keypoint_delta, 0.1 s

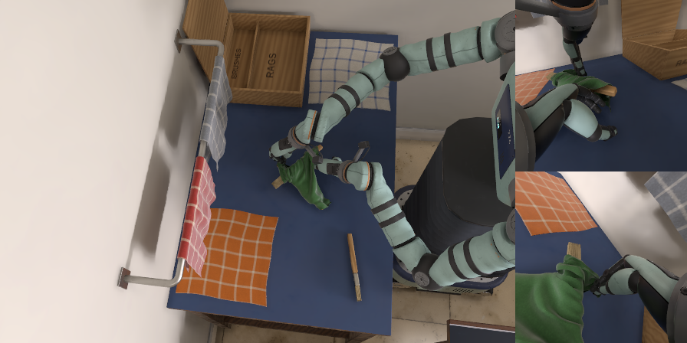R -44 1300 572, 1 100 0, -100 1 -5, 0, tips 9 38 105, 18 35 103, 5 48 109. L 85 1332 584, -1 81 59, 100 0 2, 38, tips 13 -15 104, 18 -68 105, 3 -64 105. Base. Camera 1364, -8 92 38, 100 9 0

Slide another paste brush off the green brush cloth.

R500500500t506520492i498493496m499486493 L509493494496501498505501499t500499500i500501499m500500500 B500500500
